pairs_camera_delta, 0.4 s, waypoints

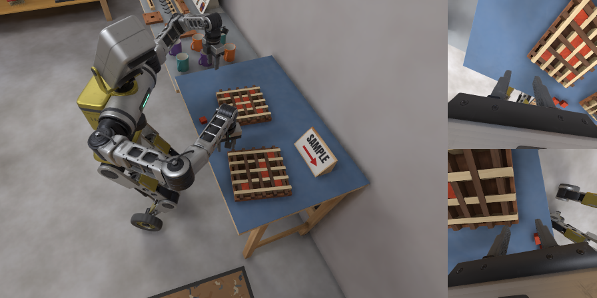R 8 -9 1088, -2 57 82, -96 21 -17, 50. L -51 -407 1231, -3 56 83, 61 67 -43, 44. Base. Camera 983, 3 -56 -83

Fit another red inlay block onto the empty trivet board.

R: position x=-68 y=-109 z=+77 rotation rx=+0.3 ry=-4.7 rz=-6.1 | L: position x=+0 y=+0 z=+0 | base forward=+0 left=+0 turn_left=+0.0
